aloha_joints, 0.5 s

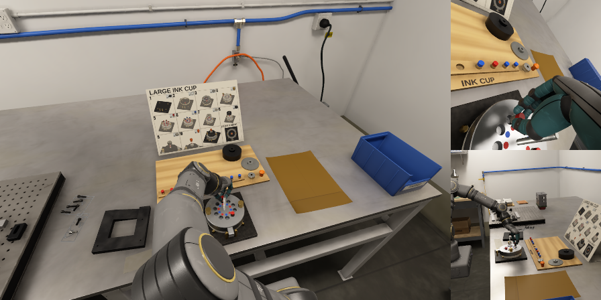R joints 96 -35 105 119 -3 41 78, 446 28 81, 0 0 -100, 48 -88 0, 5, tips 13 28 104, 20 45 105, 6 47 105. Torso joints 579. Base. Camera 21 137 661, 73 -21 -65, -27 -96 0
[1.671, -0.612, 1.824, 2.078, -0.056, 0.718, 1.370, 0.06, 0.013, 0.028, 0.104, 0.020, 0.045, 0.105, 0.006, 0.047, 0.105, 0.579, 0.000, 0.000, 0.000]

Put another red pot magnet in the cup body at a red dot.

[1.707, -0.634, 1.860, 2.071, -0.039, 0.699, 1.370, 0.00, 0.013, 0.033, 0.103, 0.019, 0.043, 0.104, 0.005, 0.045, 0.104, 0.579, 0.000, 0.000, 0.000]
